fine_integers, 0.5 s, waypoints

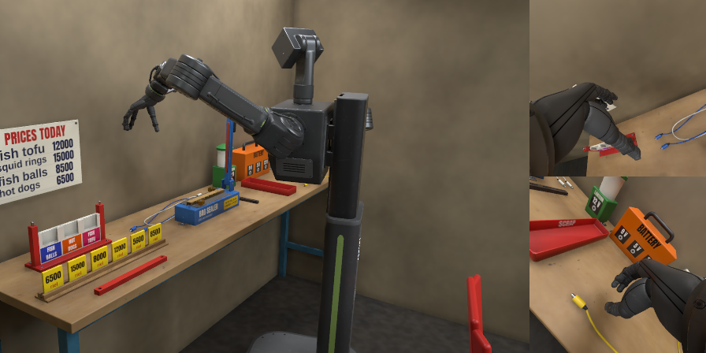R 135 -675 83, 1 5 -100, 100 -6 1, 26, tips 13 20 105, 20 59 105, 6 59 105, -9 34 55, -18 33 50. L 559 102 354, 0 0 -100, -100 0 0, 81, tips 13 10 103, 18 -89 104, 3 -90 105, -11 -90 102, -24 -88 86. Base. Camera -209 1532 627, 23 -94 -26, -97 -25 4
13464,-67480,8348,-22631,-21349,-660,2585,1258,2017,10472,1980,5869,10544,553,5853,10534,-857,3431,5531,-1817,3318,4957,55914,10166,35387,22217,-22195,-44,8060,1265,1034,10330,1774,-8904,10425,333,-8954,10524,-1055,-9011,10210,-2366,-8788,8574,0,0,0

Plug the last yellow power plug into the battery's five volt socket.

13112,-67325,7086,-22537,-21406,-600,2601,1269,1996,10474,1978,5874,10542,550,5858,10531,-859,3432,5540,-1790,3321,4938,55931,10197,35377,22219,-22196,-36,8060,1265,1034,10330,1774,-8904,10425,333,-8954,10525,-1054,-9011,10210,-2366,-8788,8574,-3,-1,0
